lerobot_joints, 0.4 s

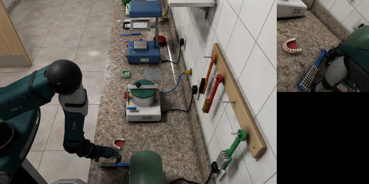R joints -7 56 139 -52 5, 418 60 75, 0 5 -100, 100 5 0, 84, tips 15 -3 125, 21 96 125, 4 96 125. Torso joints 884. Camera 570 -407 1032, 0 69 -72, 100 -1 -1
{"j1.pos": -6.7, "j2.pos": 56.4, "j3.pos": 138.6, "j4.pos": -52.0, "j5.pos": 4.6, "grip.pos": 87, "thumb_x.pos": 14.7, "thumb_y.pos": -2.9, "thumb_z.pos": 124.6, "index_x.pos": 21.1, "index_y.pos": 96.0, "index_z.pos": 125.3, "middle_x.pos": 3.6, "middle_y.pos": 95.8, "middle_z.pos": 124.8, "t1.pos": 884.0}

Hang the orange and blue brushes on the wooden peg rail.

{"j1.pos": -6.8, "j2.pos": 65.0, "j3.pos": 133.7, "j4.pos": -55.8, "j5.pos": 4.7, "grip.pos": 87, "thumb_x.pos": 14.7, "thumb_y.pos": -2.8, "thumb_z.pos": 124.6, "index_x.pos": 21.1, "index_y.pos": 96.2, "index_z.pos": 125.3, "middle_x.pos": 3.7, "middle_y.pos": 95.9, "middle_z.pos": 124.8, "t1.pos": 884.1}
